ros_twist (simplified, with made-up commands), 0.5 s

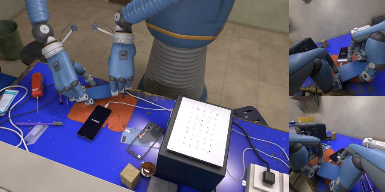R 653 -274 30, -21 46 -86, 91 42 0, 53, tips 27 21 198, 26 129 200, 11 70 119, -18 65 106. L 606 -179 32, 10 -12 -99, -90 -44 -4, 0, tips 31 -59 177, 33 -89 179, 11 -72 101, -19 -69 90. Camera 1190 153 829, -59 -19 -79, -33 94 2

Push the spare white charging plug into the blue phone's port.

right_twist: {linear: {x: 0.000, y: -0.006, z: -0.010}, angular: {x: 0.00, y: 0.00, z: 0.03}}
right_gripper: {position: 0.047}
right_thumb: {thumb_x: -0.001, thumb_y: -0.001, thumb_z: 0.000}
right_index: {index_x: -0.001, index_y: -0.005, index_z: 0.000}
right_middle: {middle_x: 0.000, middle_y: -0.002, middle_z: 0.000}
right_ring: {ring_x: 0.000, ring_y: 0.000, ring_z: 0.000}
left_twist: {linear: {x: 0.000, y: 0.000, z: 0.000}, angular: {x: 0.00, y: 0.00, z: 0.00}}
left_gripper: {position: 0.000}
left_thumb: {thumb_x: 0.000, thumb_y: 0.000, thumb_z: 0.000}
left_index: {index_x: 0.000, index_y: 0.000, index_z: 0.000}
left_middle: {middle_x: 0.000, middle_y: 0.000, middle_z: 0.000}
left_ring: {ring_x: 0.000, ring_y: 0.000, ring_z: 0.000}
